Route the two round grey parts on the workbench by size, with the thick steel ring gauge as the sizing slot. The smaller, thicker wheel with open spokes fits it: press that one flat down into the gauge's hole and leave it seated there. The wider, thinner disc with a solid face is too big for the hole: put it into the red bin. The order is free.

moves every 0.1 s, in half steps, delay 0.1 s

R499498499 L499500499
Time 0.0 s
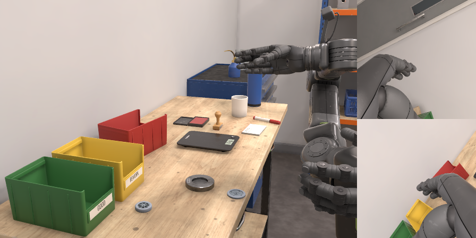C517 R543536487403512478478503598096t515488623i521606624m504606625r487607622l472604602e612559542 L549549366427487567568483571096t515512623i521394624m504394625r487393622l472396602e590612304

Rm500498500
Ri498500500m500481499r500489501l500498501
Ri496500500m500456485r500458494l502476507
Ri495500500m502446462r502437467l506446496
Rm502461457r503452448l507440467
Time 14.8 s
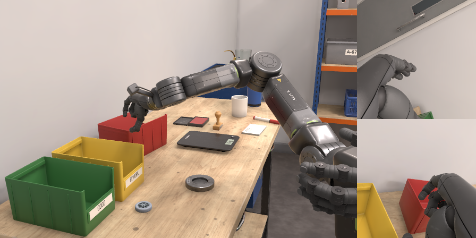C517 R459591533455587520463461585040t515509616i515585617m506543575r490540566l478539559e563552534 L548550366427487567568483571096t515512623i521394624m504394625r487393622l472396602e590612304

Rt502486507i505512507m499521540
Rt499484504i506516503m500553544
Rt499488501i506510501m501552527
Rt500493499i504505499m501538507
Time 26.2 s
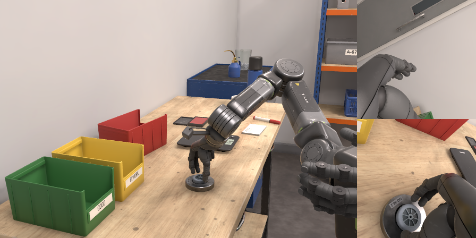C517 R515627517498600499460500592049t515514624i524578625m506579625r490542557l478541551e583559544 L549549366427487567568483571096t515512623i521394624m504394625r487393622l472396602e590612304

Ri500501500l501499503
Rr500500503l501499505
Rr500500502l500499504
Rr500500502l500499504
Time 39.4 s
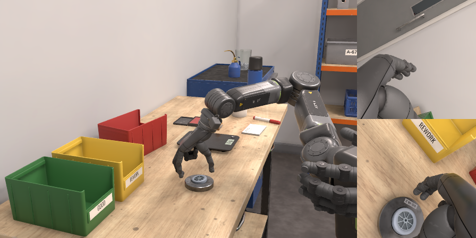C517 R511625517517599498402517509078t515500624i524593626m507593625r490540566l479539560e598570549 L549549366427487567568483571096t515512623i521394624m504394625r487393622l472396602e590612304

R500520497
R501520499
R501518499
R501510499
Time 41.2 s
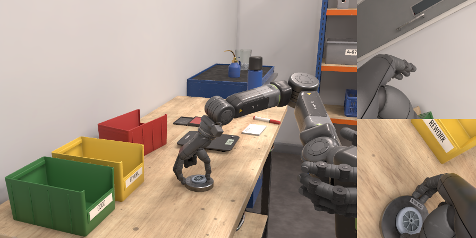C517 R511631517516599499401516503060t515510624i524585625m506585625r491540562l479540556e598571550 L549549366427487567568483571096t515512623i521394624m504394625r487393622l472396602e590612304

Rt500501500i500497500m500497500
Rt500503500i500496500r500500502l500500502
Rt500504500m501496500
Rt500505500i499495500
R503500497m500495500
R503502497500500503500t500506500m500495500
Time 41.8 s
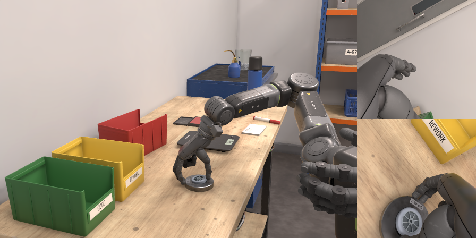C517 R511631517516599499401516503062t515508624i524585625m507585625r491540566l479539560e598571550 L548549366427487567568483571096t515512623i521394624m504394625r487393622l472396602e590612304

R501506499500500506500t500507500i500495500
R503508500501500507500i500495500
R503510497500500506500t500509500m500495500
R501510499501500504500i499495500m500495499
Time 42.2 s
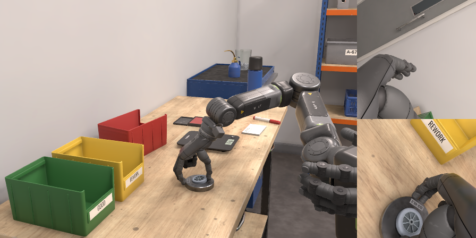C517 R511631517513599500401513503062t515507624i524584625m506584626r491540566l479539560e600571550 L549549366427487567568483571096t515512623i521394624m504394625r487393622l472396602e590612304

R501508499t501509500i499496500
R501504499500500500500t502516500i499493500m500493499r500500497l500500498
R501502499t502522498i499490499m500490498
Rr500500497l501500497
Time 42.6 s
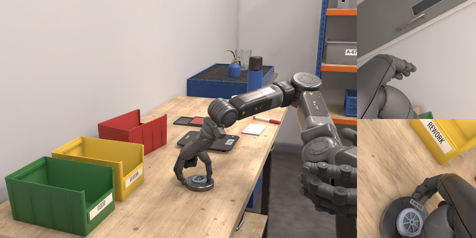C517 R511631516512599500401512503062t514507624i524583626m506583625r491540565l479539559e600571550 L549549365427487567568483571096t515512623i521394624m504394625r487393622l472396602e590612304

Rr500500497
Rt502519498i499491499m500491498l501500498
Rt502517499i499492500m500492499r499500497l500500498
Rt501512500i500494500m500494499r500500498
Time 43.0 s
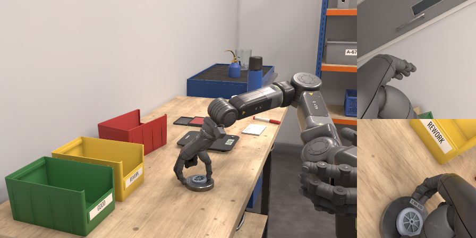C517 R511631517512599500401512503061t515508624i524583625m506583625r490540561l479539555e600571550 L549549366427487567568483571096t515512623i521394624m504394625r487393622l472396602e590612304

R501500499t500504500i500498500m500498500r500500501l500500501
R501498499t500499500i500501500m500501500
R501492499t500499500m500501500
R501488499t500499500i500502500m500502500
R506480497500500506500t500498500i500502500m500502500
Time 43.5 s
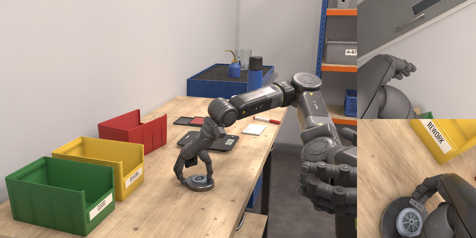C517 R511631517511599500401511503064t515506624i524585626m506585625r491540562l479539556e601571550 L549549366427487567568483571096t515512623i521394624m504394625r487393622l472396602e590612304

R511476497502500510500i500502500m500502500
R518474498502500516500t500499500i500502500m500502500r500500502l500500502e544508495
R521478498500500517500t500501500
R516486498r500500502
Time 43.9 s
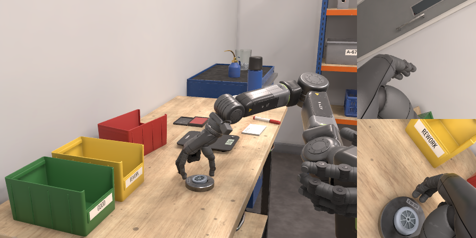C517 R513627517504600500400504503068t515504624i524587626m506587625r491540563l479539557e606571549 L549549366427487567569483571096t515512623i521394624m504394625r487393622l472396602e590612304

R507492499500500506500r500500502l500500502
hold
hold
Rr499500501
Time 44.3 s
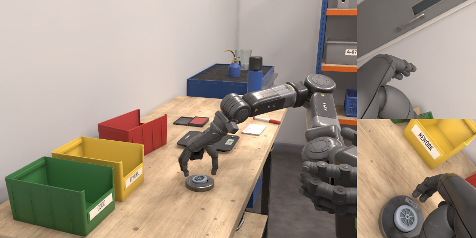C517 R514625517500600500400500503068t515505624i524588626m506588625r491540565l479539559e611572548 L549549366427487567568483571096t515512623i521394624m504394625r487393622l472396602e590612304

R500498497t500507500i499495500m500494500
Rt500512500i499489500m500489500
Rt500513500i500488500m500488500
Rt500511500i500488500m500488500
Rt500510500i500488500m500488500
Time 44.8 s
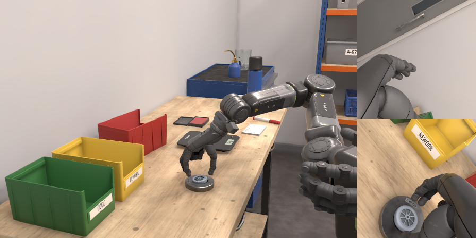C517 R514625516500600500400500503047t515516624i523578626m506578626r490540566l479539560e610572548 L549549366427487567568483571096t515512623i521394624m504394625r487393622l472396602e590612304

Rt500509500i500492500m500493500
Rt500508500i500494500m500494500
Rt501503499i500496499m500496499
Rt502517495i499489497m499489496r500501498l500500498
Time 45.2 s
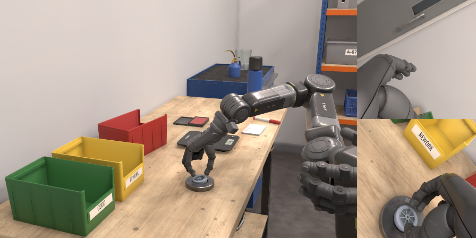C517 R514625516500600500400500503024t515527624i524566626m506566626r490540566l479539560e610572548 L549549366427487567568483571096t515512623i521394624m504394625r487393622l472396602e590612304

Rt501500500i500499500m500499500r500501500l501500500
Rt500509498i499496499m500496499r500500499l501500499
Rt499493503i501504502m500504502r500500501l500500501
Rt499495502i501503501m500503501
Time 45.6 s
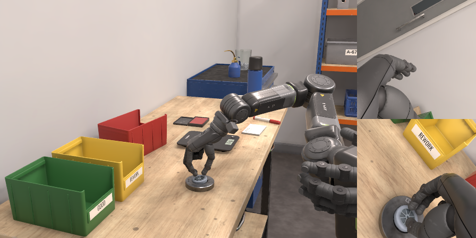C517 R514625516500600500400500503011t516535623i523560624m506561624r490540565l479539559e610572548 L549549366427487567568483571096t515512623i521394624m504394625r487393622l472396602e590612304

hold
R501500499t500498500
hold
hold
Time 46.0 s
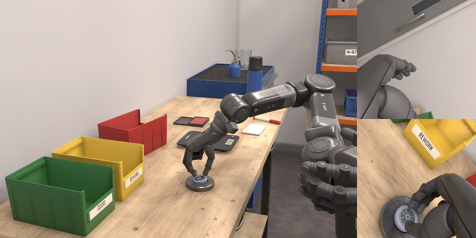C517 R514626516500600500400500503018t515530625i524563625m506563625r490540566l478539560e610572548 L549549366427487567568483571096t515512623i521394624m504394625r487393622l472396602e590612304

R500498497
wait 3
R500500497
hold
hold
R501500499
R501502499
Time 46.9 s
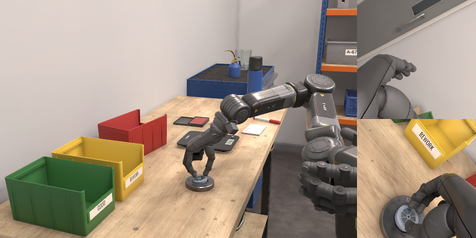C517 R514626516500600500400500503019t515530624i524563625m506563625r490540566l478539560e610572548 L549549366427487567568483571096t515512623i521394624m504394625r487393622l472396602e590612304

R501506499
R500510497
R499516499
R497520497
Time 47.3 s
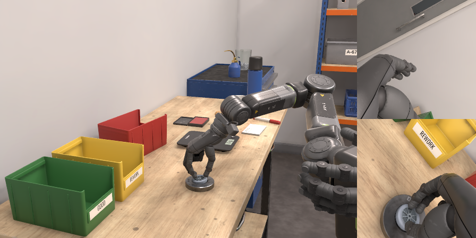C517 R515627516500600500400500503020t515529624i524563625m506563625r490540566l478539560e610572548 L549549366427487567568483571096t515512623i521394624m504394625r487393622l472396602e590612304

R496524499t500502500
R499526499t500504500
R499528499
R500528500t501506499i500503501m500502501
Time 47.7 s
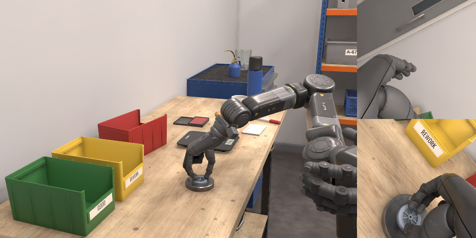C517 R514629516499600500400499503021t514526625i524562625m506562625r490540566l478539560e610573549 L549549365427487567569483571096t515512623i521394624m504394625r487393622l472396602e590612304

R500528500t502506499
Rt502507499
R500520500i500503501m501502501
R503510500t503508498
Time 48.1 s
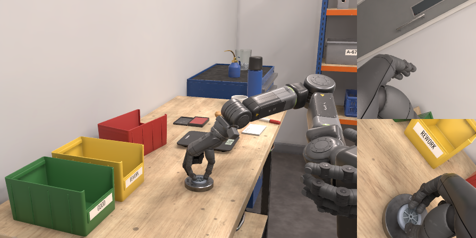C517 R514629516498600500400498503021t514527625i524563625m506563625r490540566l478539560e610573549 L549549365427487567569483571096t515512623i521394624m504394625r487393622l472396602e590612304

R503504500
Ri500502501
Ri500501501
R501504499t499498501
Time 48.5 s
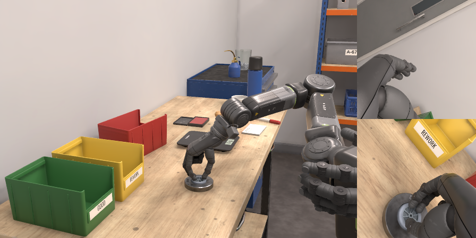C517 R514629516499600500400499503015t516534623i524564625m507564625r490540566l478539560e610572548 L549549366427487567568483571096t515512623i521394624m504394625r487393622l472396602e590612304

Rt499496501m500500501
Rt499496501
R500502500t499494501i500505501m499503501
R500494500t499487500i500512500m499510500
R500482500t499480500i500519500m499518500
R499464499t500481500i500520499m500519499
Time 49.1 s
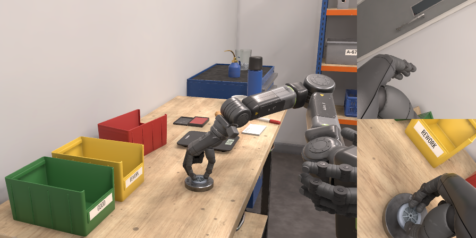C517 R515628516500600500400500503027t515526624i523569626m506568626r490540566l478539560e610572548 L549549366427487567569483571096t515512623i521394624m504394625r487393622l472396602e590612304

R500450497501500501500t500484500i500515499m500516499
R501434496506502511500t500486500i500513500m500514500
R504424496510506521500t500490500m500510500e524516498
R506412494514508531500e520548511
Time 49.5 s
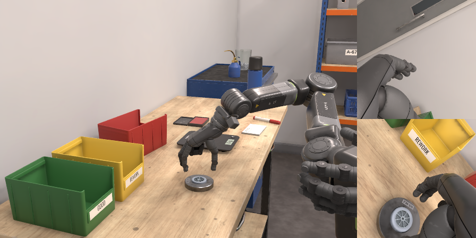C517 R514620516498600501400498503072t515504625i524591625m506591625r490540566l478539560e612571548 L549549366427487567568483571096t515512623i521394624m504394625r487393622l472396602e590612304

R506406494515510534500e513552513
R504406496516510535500e506536508
R506410494516510532500e494530509
R506416494516510530500e492520509
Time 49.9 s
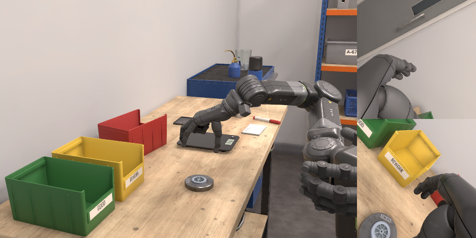C517 R515602516476596512403475508083t515498625i524596626m506596625r490540566l478539560e615579549 L549549366427487567568483571096t515512623i521394624m504394625r487393622l472396602e590612304

R504424496513508527500
R501440496510506521500
R501454496509504517500
R500472497
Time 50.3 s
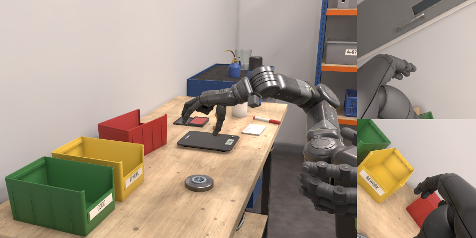C517 R515587516460589522410457511083t515498625i524596626m506596625r490540566l478539560e614581550 L549549366427487567568483571096t515512623i521394624m504394625r487393622l472396602e590612304

R500488497501502504500
R499498499
hold
hold
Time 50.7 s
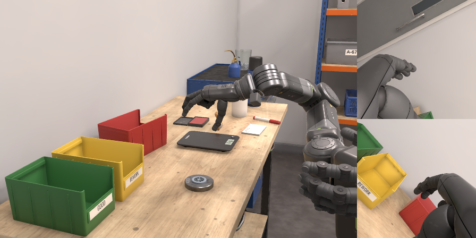C517 R515584516456587524413453511083t515498625i524596626m506596625r490540566l478539560e614580550 L549549366427487567568483571096t515512623i521394624m504394625r487393622l472396602e590612304

hold
hold
hold
R499500496
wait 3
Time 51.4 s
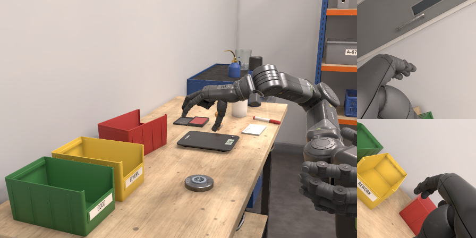C517 R515584516456587524412453511083t515498625i524596626m506596625r490540566l478539560e614580550 L549549366427487567568483571096t515512623i521394624m504394625r487393622l472396602e590612304

hold
hold
hold
hold
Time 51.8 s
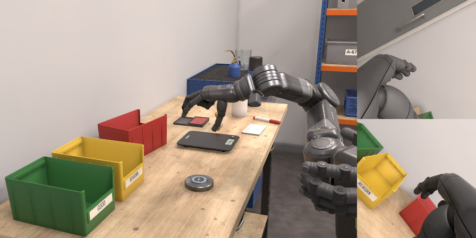C517 R515584516457587524412453511083t515498625i524596626m506596625r490540566l478539560e614580550 L549549366427487567568483571096t515512623i521394624m504394625r487393622l472396602e590612304

hold
hold
hold
hold
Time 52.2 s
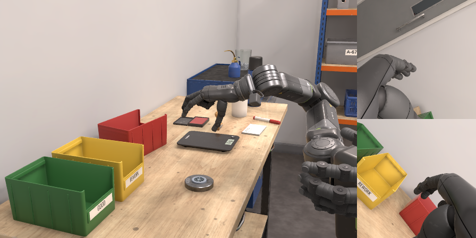C517 R515584516457587524412453511083t515498625i524596626m506596625r490540566l478539560e614580550 L549549366427487567568483571096t515512623i521394624m504394625r487393622l472396602e590612304

done
